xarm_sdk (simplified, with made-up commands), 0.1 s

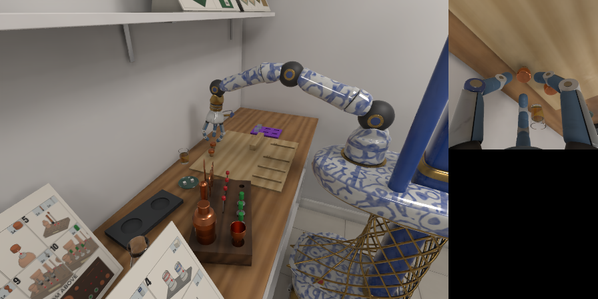R 708 118 76, 10 5 -99, -49 87 0, 43, tips 0 -30 147, 26 15 147, -26 15 146. Base. Camera 44 969 616, 50 -71 -49, -82 -57 -1
arm.set_servo_cartesian([708.5, 117.8, 76.2, -179.9, 6.6, -150.3])
arm.set_gripper_position(260)
arm.move_thumb(0.0, -29.8, 146.6)
arm.move_index(25.6, 14.5, 146.6)
arm.move_middle(-25.9, 15.1, 146.5)
base.move(0.0, 0.0, 0.0)

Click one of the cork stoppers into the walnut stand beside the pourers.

arm.set_servo_cartesian([708.6, 117.9, 59.9, -179.8, 6.7, -150.3])
arm.move_thumb(0.0, -29.9, 146.6)
arm.move_index(25.7, 14.5, 146.5)
arm.move_middle(-25.9, 15.2, 146.4)
base.move(0.0, 0.1, 0.0)
